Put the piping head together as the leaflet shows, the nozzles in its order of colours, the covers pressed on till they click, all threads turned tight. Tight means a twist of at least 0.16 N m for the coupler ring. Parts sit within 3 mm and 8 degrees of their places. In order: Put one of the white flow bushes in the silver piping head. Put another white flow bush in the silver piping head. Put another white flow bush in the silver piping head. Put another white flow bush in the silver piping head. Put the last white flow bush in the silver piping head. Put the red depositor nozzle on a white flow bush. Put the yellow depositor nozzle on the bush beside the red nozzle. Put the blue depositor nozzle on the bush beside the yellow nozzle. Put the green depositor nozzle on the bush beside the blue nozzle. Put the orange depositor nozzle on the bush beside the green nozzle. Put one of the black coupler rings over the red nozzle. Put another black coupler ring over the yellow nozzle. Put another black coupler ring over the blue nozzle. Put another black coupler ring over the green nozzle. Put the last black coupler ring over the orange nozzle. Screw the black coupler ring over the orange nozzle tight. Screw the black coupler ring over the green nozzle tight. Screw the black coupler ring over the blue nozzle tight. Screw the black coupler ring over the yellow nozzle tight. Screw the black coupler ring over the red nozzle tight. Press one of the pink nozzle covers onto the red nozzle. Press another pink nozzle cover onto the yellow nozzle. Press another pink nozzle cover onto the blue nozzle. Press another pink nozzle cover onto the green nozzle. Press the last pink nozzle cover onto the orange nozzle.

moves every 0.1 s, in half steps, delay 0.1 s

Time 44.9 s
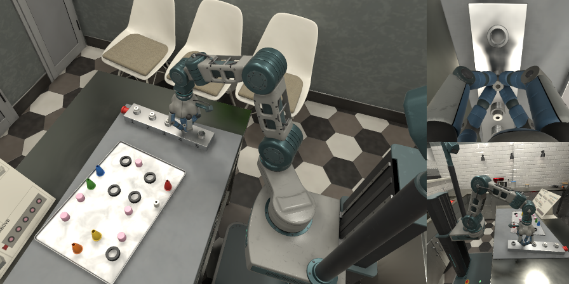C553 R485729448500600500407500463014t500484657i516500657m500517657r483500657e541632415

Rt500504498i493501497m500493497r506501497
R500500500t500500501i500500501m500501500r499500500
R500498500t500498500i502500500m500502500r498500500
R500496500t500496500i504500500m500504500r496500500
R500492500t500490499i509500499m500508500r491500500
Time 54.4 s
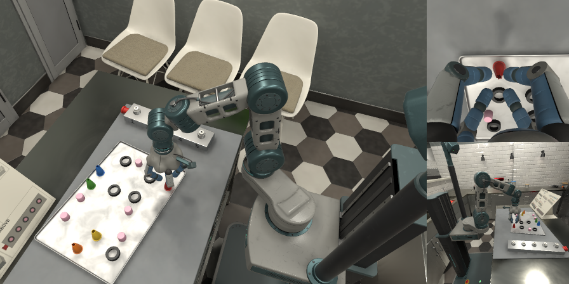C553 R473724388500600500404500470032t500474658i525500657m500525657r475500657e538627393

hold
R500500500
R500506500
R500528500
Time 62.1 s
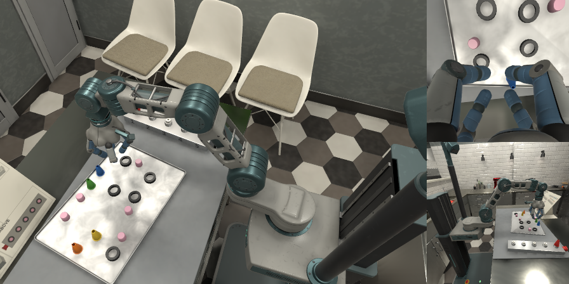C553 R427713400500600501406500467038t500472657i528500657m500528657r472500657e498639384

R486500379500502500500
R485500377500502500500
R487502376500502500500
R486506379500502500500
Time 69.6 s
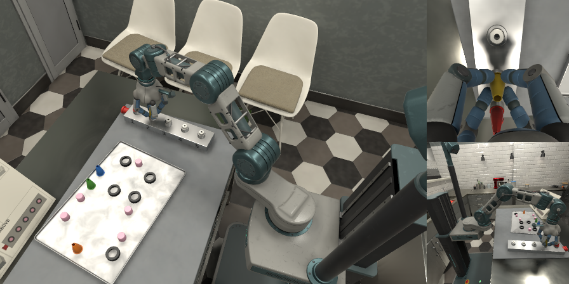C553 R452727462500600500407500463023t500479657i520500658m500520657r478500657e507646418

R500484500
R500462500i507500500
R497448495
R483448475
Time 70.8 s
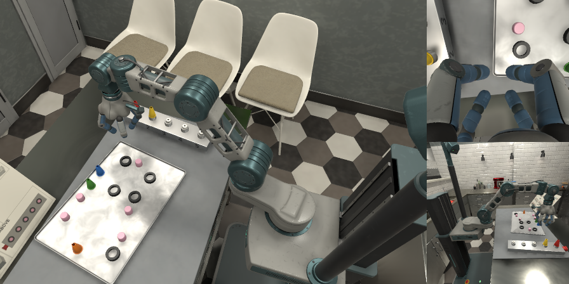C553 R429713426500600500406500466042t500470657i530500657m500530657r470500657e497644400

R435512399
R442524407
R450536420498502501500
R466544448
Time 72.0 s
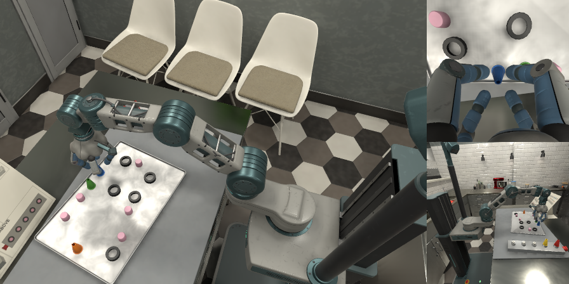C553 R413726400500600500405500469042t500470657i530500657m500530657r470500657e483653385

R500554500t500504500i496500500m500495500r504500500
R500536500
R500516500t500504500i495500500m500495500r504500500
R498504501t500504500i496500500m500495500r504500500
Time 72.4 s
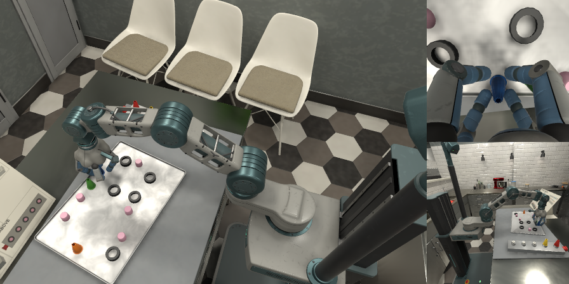C553 R413738400500600500405500469034t500473657i527500657m500526657r473500657e481656386

R497500502t500504500i496500500m500495500r504500500
Rt500504500i495500500m500495500r504500500
Rt500505500m500495500r504500500
Rt500504500i495500500m500495500r504500500
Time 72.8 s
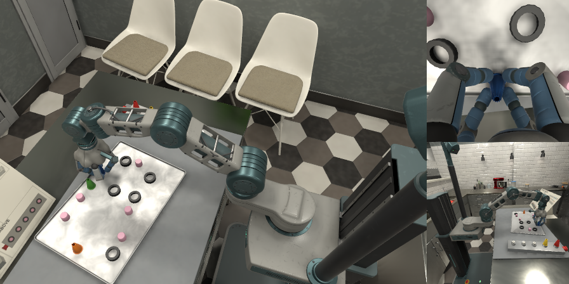C553 R412738400500600500405500469024t500478657i522500657m500521657r477500657e481656386

Rt500505500i495500500m500495500r504500500
R500496500t500499500i495500500m500500499r499500500
R500474500t500502499i498500499m500496498r503500499
R501446502t500506497i494500496m500491495r508500496
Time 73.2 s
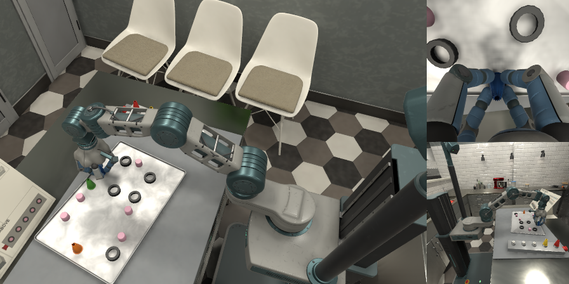C553 R412738400500600500405500469022t500479658i518500658m500520658r478500658e481656386

R510418510t500508496i492500495m500489495r511500495
R526406525t500507497
R547416547499498498500i491500496m500489495r510500496
R567436565t500507497i490500495m500487494r511500495
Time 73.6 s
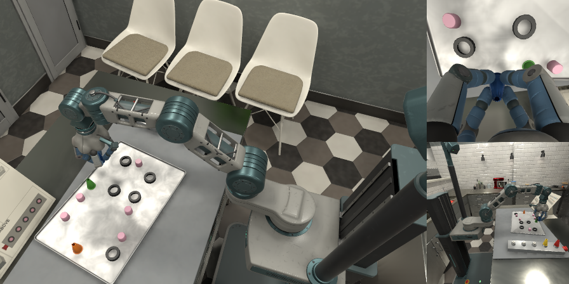C553 R416720404500600501405500469019t500481657i518500657m500519657r480500657e485651386

R580462579500498500500t500508496i489500494m500486493r513500494
R587480584500498500500m500486494
R591492586499496498500i489500495
R589498587
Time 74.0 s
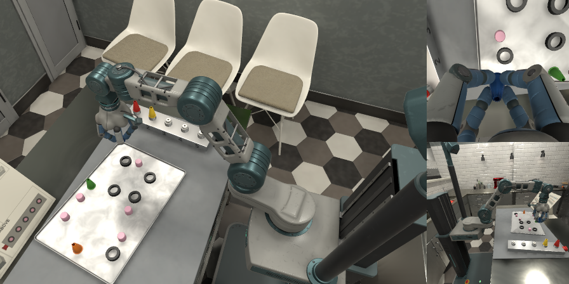C553 R434713421499600500406500467018t500481657i517500656m500518657r480500657e499641394

R589500587499498498500
R589500587
R590504589500498500500
R588510585500496500500
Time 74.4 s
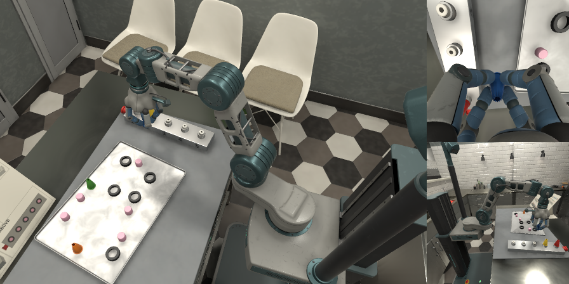C553 R453713440500600500406500465018t500481657i517500657m500518658r480500657e512635402

R576518572
R557530555
R531540530
R510544510502500499500
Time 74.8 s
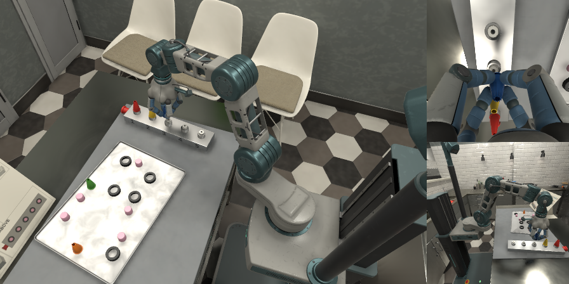C553 R468718455499600499407499464018t500481657i517500657m500518658r480500657e521634409

R503530501
hold
hold
hold
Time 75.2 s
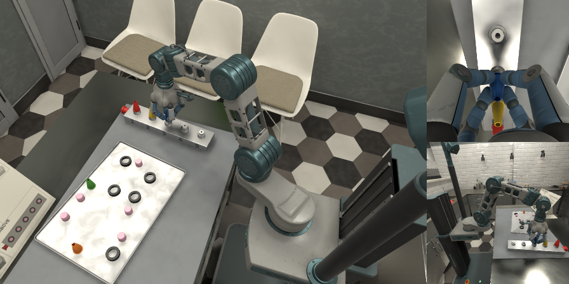C553 R469723455500600500407500463018t500481657i517500657m500518658r480500657e521635410

hold
R500504500
R500508500
R500510500
R500510500
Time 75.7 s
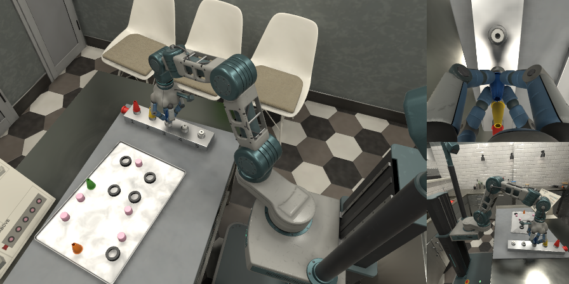C553 R469724455500600500407500463018t500481657i517500657m500518658r480500657e520635411

R500510500
R500510500
R500510500
R500510500
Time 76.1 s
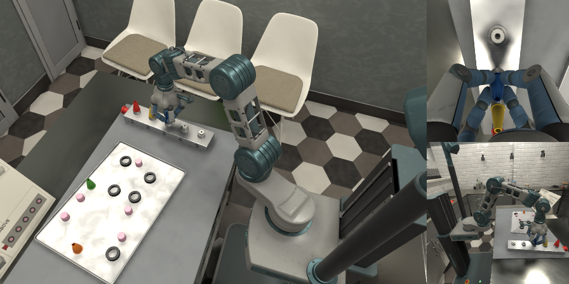C553 R469726455500600500407500463018t500481657i517500657m500518658r480500657e520635411

Rt500508497m499486493
hold
hold
R500502500t500504498i494500497m499493497r506500497
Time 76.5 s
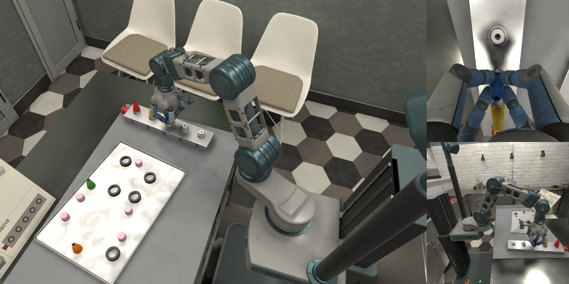C553 R469727455500600500407500463018t500481657i517500657m500518657r480500657e520635411

R500500500t500500499i499500500m500500501r499500500
R500498500t500498500i502500500m500502500r498500500
R500496500t500496500i504500500m500504500r496500500
R500494500t500492500i509500500m500510499r492500500
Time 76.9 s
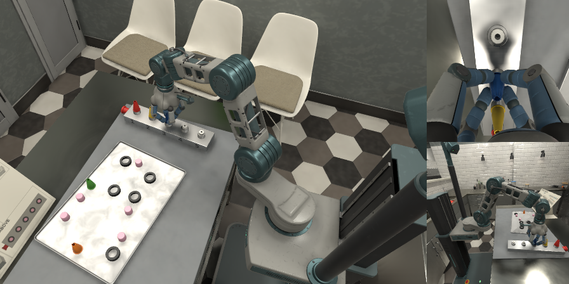C553 R469727455500600500407500463022t500479657i519500657m500520658r478500657e520635411

R500484500i509500500r494500500
R499464498t500496500
R493446492m500502500
R475448473
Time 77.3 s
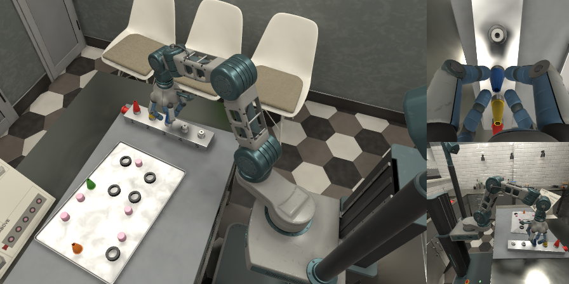C553 R468721455500600500407500463038t500472657i528500657m500529657r472500657e521634410

R452462449
R431476424t500503499i495500498m500495498r505500498
R420486412t500502500i498500500m500498500r502500500
R415494408500502500500t500502500i497500499m500496499r504500499
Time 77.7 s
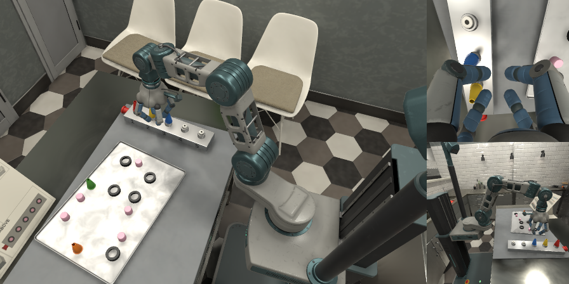C553 R457713442500600500407500463035t500473657i527500656m500527657r473500656e517634404

R414500406t500504498i493500497m500492497r507500497
R414502406500502500500t500501500i499500500m500499500r501500500
R414500406t500503499i496500499m500496499r504500499
R414500406498502501500t500498501i503500501m500502501r498500501
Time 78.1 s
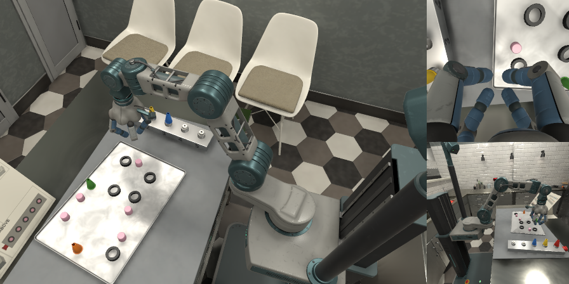C553 R438713422500600500406501465028t500476656i523500655m500522656r477500655e506637396

R414502406t500498501i504500502m500504502r496500502
R415504408500502500500i504500502
R416510410
R421524414501502502500
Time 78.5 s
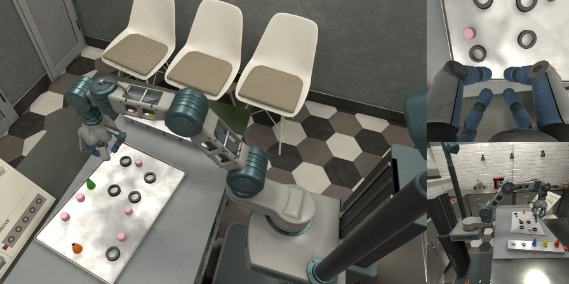C553 R420713401501600500406501466032t500474657i526500657m500525657r474500657e491645387

R431538424
R453548451
R475548477
R493530495
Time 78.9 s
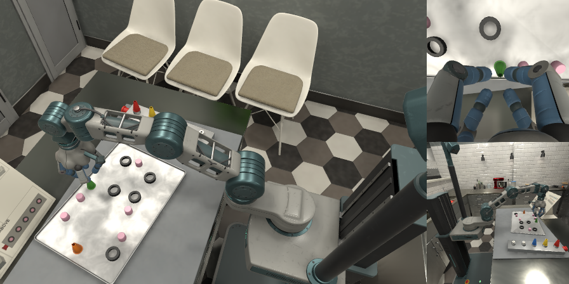C553 R407722387501600501406501467033t500474657i526500657m500526658r474500657e479657378

hold
hold
hold
hold
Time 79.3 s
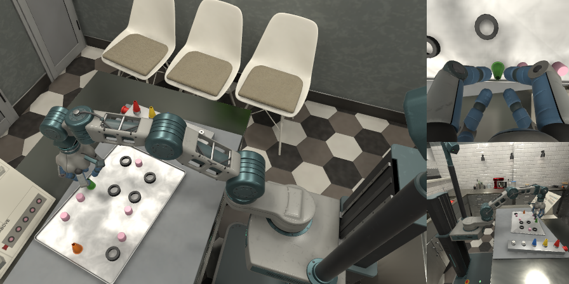C553 R407725387500600500406500467033t500474657i526500657m500526658r474500657e478658377

hold
R498528501
R498554501
R500562500
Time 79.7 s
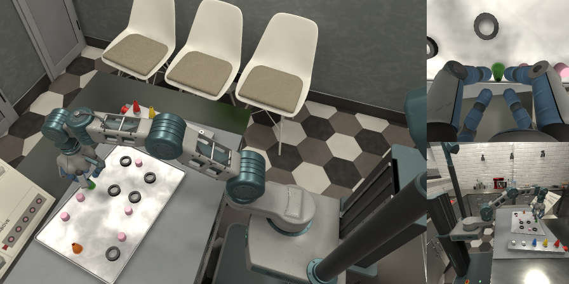C553 R407729387500600500406500467033t500474657i526500657m500526658r474500657e478658378

R500554500t500504500i496500500m500495500r505500500
R500536500
R500518500t500504500i496500500m500495500r505500500
Rt500504500i496500500m500494500r505500500
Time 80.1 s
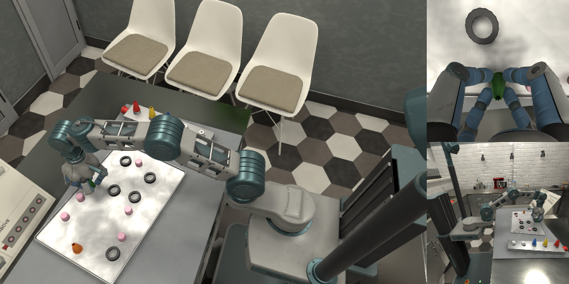C553 R406739387500600500406500467026t500477657i523500657m500522658r478500657e477660378

Rt500504500i496500500m500495500r505500500
Rt500502500i496500500m500497500r505500500
Ri499500500m500497499r502500499
Rt500504498i494500497m500492496r507500496
Rt500507496i489500494m500487493r512500493
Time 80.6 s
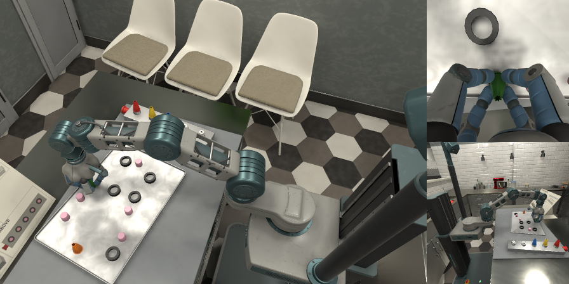C553 R407739387500600500406500467021t500479658i521500658m500520659r480500658e477660378

R500496500t500509496i487500494m500485493r514500493
R500470500i488500494m500486493r513500494
R502440503
R516414512
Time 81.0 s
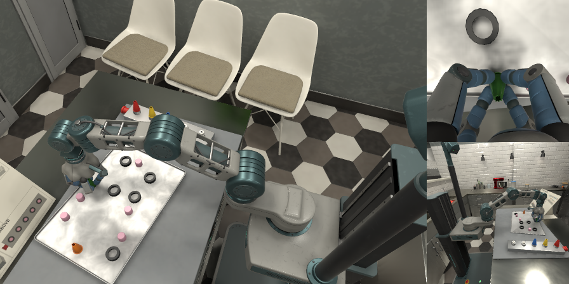C553 R406736387500600500406500467019t500480657i519500657m500518658r481500657e477660378

R532402523
R558414545
R581438564
R597464576
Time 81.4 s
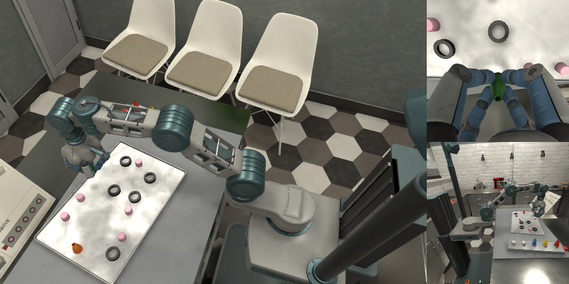C553 R413718392500600501406500467019t500481657i519500657m500518658r481500657e485650381

R603484579499498498500
R605494578
R604498581499498498500
R605500583499498498500
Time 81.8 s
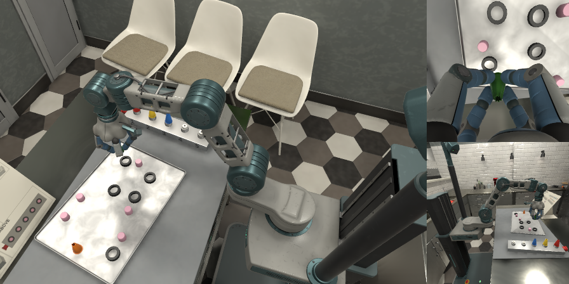C553 R435713409499600500406499466019t500481657i519500657m500518658r481500657e504636389

R605500583
R604500581501498497500
R606500580
R603502579499498498500
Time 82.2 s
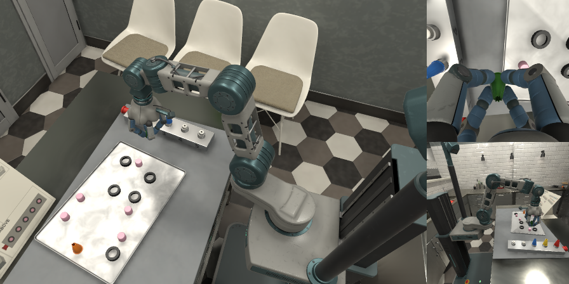C553 R458713427500600500406500465019t500481657i519500657m500518658r481500657e520630395

R600508578
R591518570
R571528556502498499500
R541540532
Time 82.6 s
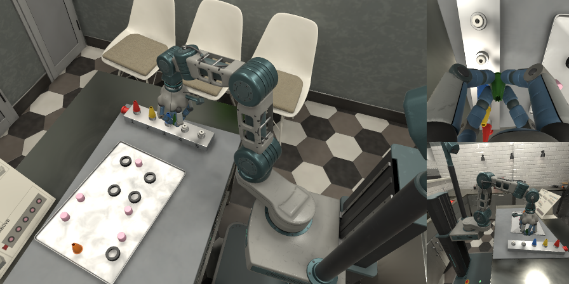C553 R479715444500600499407499464019t500481657i519500657m500518658r481500657e533628400

R516546512
R503532501
hold
hold
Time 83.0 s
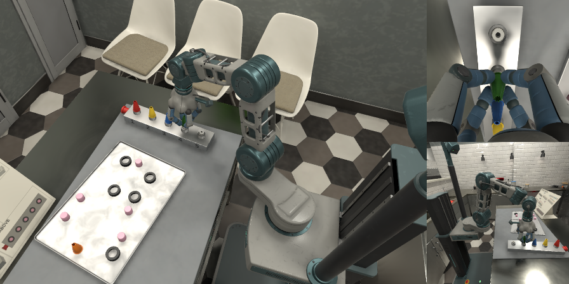C553 R485723448500600500407500463019t500481657i519500657m500518658r481500657e534629403

hold
hold
R500504500
R500508500
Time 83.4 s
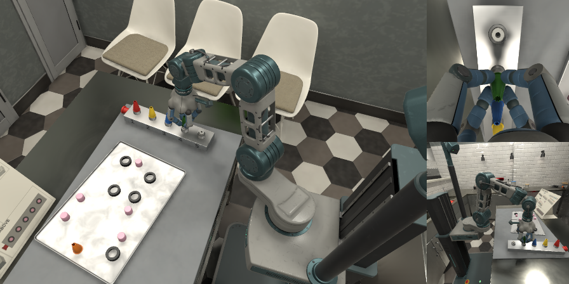C553 R485723448500600500407500463019t500481657i519500657m500518658r481500657e534629403

R500512500
R500512500
R500510500
R500508500
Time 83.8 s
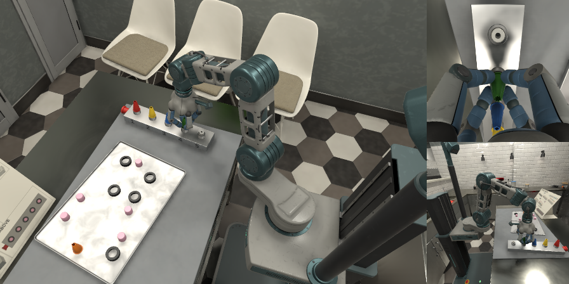C553 R485726448500600500407500463019t500481657i519500657m500518658r481500657e533629404

R500510500
R500510500
hold
hold
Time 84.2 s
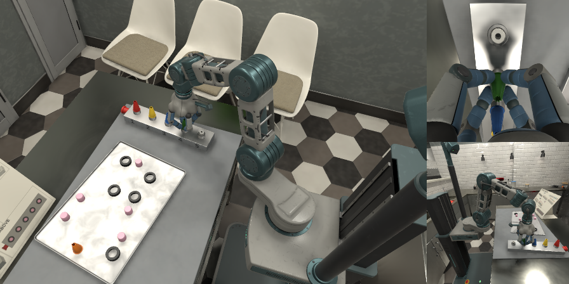C553 R485728448500600500407500463019t500481657i519500657m500518658r481500657e532629404

hold
Rt500504498i494500497m500493497r506500497
R500498500t500501500i501500500m500501500r500500499
Rt500498500i502500500m500502500r498500500
R500496500t500496500i504500500m500504500r496500500
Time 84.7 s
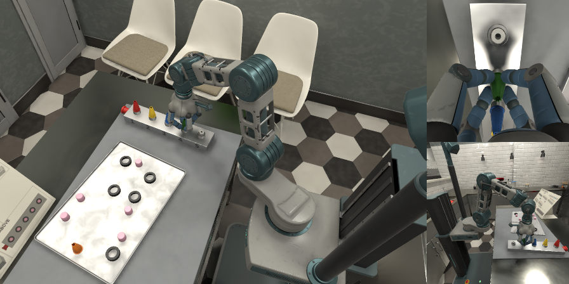C553 R485727448500600500407500463020t500480657i520500657m500519658r481500657e532629404

R500492500t500492500i508500500m500509500r491500500
R500484500t500493500i506500500
R500462500r495500500
R496444493m500502499
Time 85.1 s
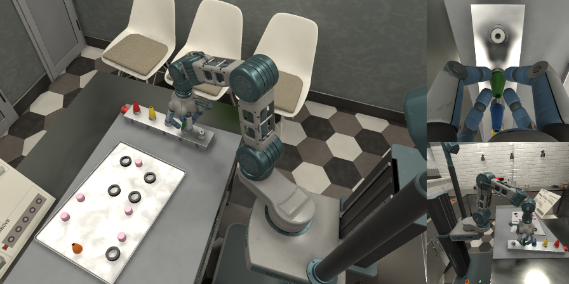C553 R485725448500600500407500463035t500473657i527500657m500527658r473500657e533629404

R479448468i501500500
R458460439
R440476412
R431486396
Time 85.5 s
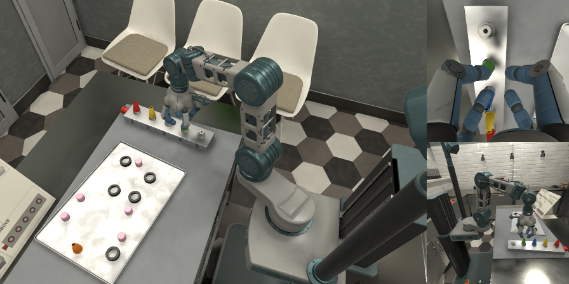C553 R480715441500600500407500463038t500471657i528500657m500529657r472500657e534628398

R428494391
R427498390
R428502391
R428502391
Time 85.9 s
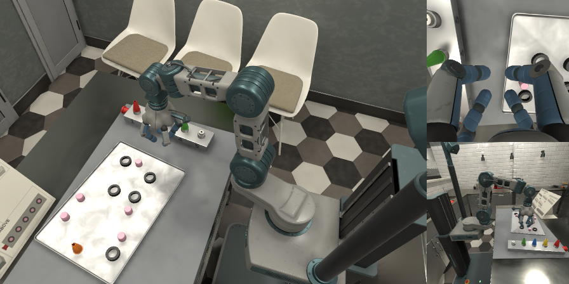C553 R465713418500600501407501463038t500471657i528500657m500529657r472500657e528628389

R427500390
R427500390
R428500391
R428500391
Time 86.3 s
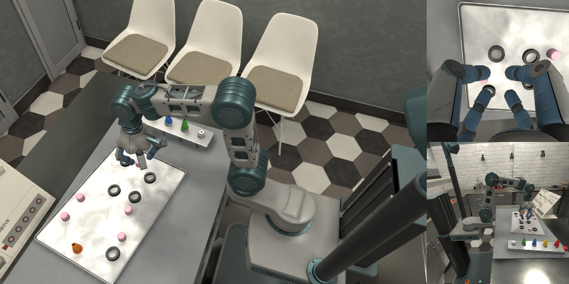C553 R449713394501600501407501463039t500471657i528500657m500529657r472500657e517629380

R428500391
R428500391
R428500391
R428500391
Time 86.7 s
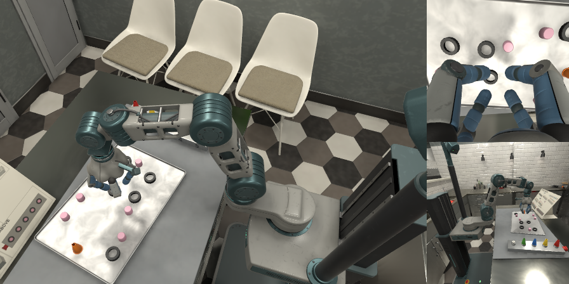C553 R434713370501600500407501463039t500471657i528500657m500529657r472500657e504634369

R428504391
R429510393
R432522398
R439536410
